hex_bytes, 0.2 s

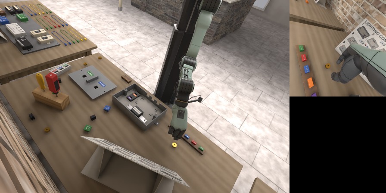R 294 743 484, 0 100 0, -13 0 -99, 22, tips 20 27 149, 20 85 150, 8 52 89, -13 49 79. Base. Camera 835, 12 71 70, 99 -17 0

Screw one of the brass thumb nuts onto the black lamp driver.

8B38E58E680380C8E9D1F8017E680B80181980B80080D80D800800800800800800
